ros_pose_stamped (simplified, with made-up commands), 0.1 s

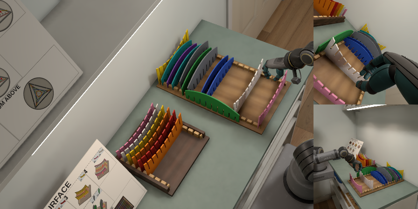R 324 -294 165, 5 0 -100, 100 0 5, 13, tips 12 27 104, 17 52 105, 4 52 105. Base. Camera 10 623 1453, 40 -40 -83, -83 -55 -14
pose: {position: {x: 0.3239, y: -0.2941, z: 0.1648}, orientation: {x: 0.705, y: 0.709, z: 0.019, w: 0.018}}
gripper: {position: 0.0127}
thumb: {thumb_x: 0.0125, thumb_y: 0.0266, thumb_z: 0.1041}
index: {index_x: 0.0175, index_y: 0.0517, index_z: 0.1054}
middle: {middle_x: 0.0038, middle_y: 0.0521, middle_z: 0.1052}
base: {forward: 0.0000, left: 0.0000, turn_left: 0.000}

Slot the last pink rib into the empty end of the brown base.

pose: {position: {x: 0.3052, y: -0.3175, z: 0.1266}, orientation: {x: 0.705, y: 0.709, z: 0.019, w: 0.015}}
index: {index_x: 0.0174, index_y: 0.0516, index_z: 0.1054}
middle: {middle_x: 0.0039, middle_y: 0.0522, middle_z: 0.1052}
